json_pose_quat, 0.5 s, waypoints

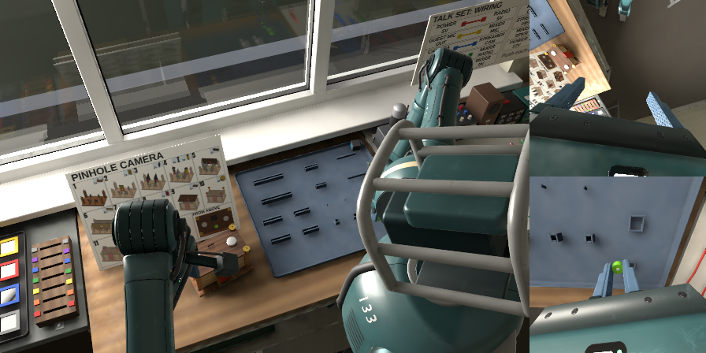R 102 -478 50, 1 0 -100, -64 -77 -1, 18. L 390 147 567, 0 0 -100, 0 100 0, 110. Base. Camera 171 393 1226, 19 -60 -77, -96 -28 -2
{"right": {"position": [0.102, -0.478, 0.050], "rotation": [0.004, -0.940, 0.341, -0.004], "gripper": 0.018}, "left": {"position": [0.390, 0.147, 0.567], "rotation": [0.001, -0.001, 1.000, 0.000], "gripper": 0.110}, "base": [0.000, 0.000, 0.000]}

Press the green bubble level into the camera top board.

{"right": {"position": [0.283, -0.409, 0.097], "rotation": [0.004, -0.937, 0.350, -0.001], "gripper": 0.000}, "left": {"position": [0.390, 0.147, 0.566]}}
